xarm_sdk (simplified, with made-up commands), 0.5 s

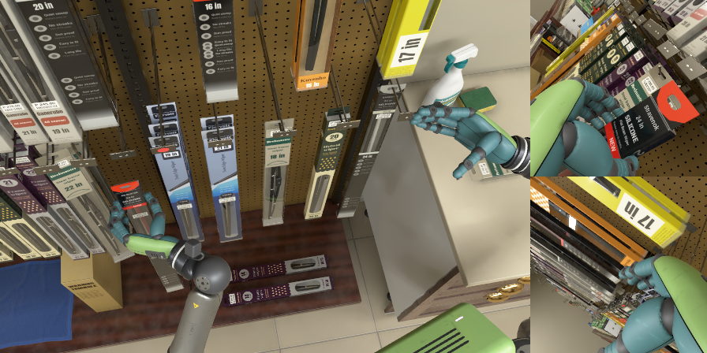R 419 -119 1485, -23 96 17, 97 21 10, 96, tips 15 -12 123, 21 106 124, 4 106 125, -13 107 122, -28 104 102. L 532 422 1237, 99 14 -3, 14 -99 0, 47, tips 14 -15 124, 21 -77 125, 4 -78 125, -12 -78 121, -28 -74 109. Camera 54 269 2260, 42 -11 -90, -21 -98 2
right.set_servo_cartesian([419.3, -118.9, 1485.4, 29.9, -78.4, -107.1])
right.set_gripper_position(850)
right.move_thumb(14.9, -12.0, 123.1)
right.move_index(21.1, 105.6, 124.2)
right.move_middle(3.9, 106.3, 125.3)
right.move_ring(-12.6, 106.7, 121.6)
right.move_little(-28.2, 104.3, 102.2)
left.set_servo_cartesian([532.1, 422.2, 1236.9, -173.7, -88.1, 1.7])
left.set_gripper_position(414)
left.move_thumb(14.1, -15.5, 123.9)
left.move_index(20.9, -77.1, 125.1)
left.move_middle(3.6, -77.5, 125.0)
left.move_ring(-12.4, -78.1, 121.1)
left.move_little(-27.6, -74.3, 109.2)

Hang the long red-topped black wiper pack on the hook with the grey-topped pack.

right.set_servo_cartesian([419.2, -119.0, 1485.5, 29.9, -78.4, -107.1])
left.set_servo_cartesian([528.4, 297.8, 1234.6, -176.3, -88.1, 2.7])
left.set_gripper_position(283)
left.move_thumb(15.5, -25.9, 122.6)
left.move_index(20.9, -72.6, 125.1)
left.move_middle(3.7, -74.8, 125.0)
left.move_ring(-12.3, -76.5, 120.9)
left.move_little(-27.6, -74.2, 109.2)
